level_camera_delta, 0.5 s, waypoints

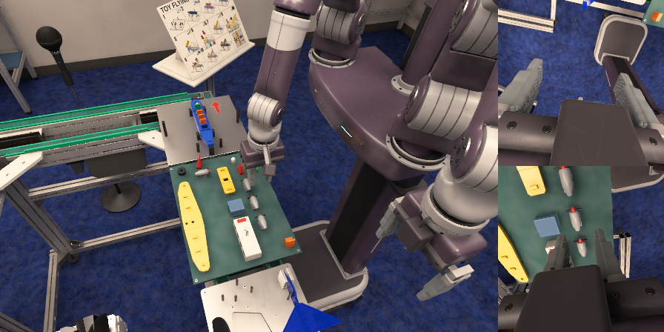R 48 632 519, 0 100 1, 95 0 31, 34. L 256 451 214, 0 100 0, -32 0 95, 94. Base. Camera 1685, 2 75 66, 100 -3 0

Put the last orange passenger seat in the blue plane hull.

R577515376499500499500 L500500500500500500500 B500500500
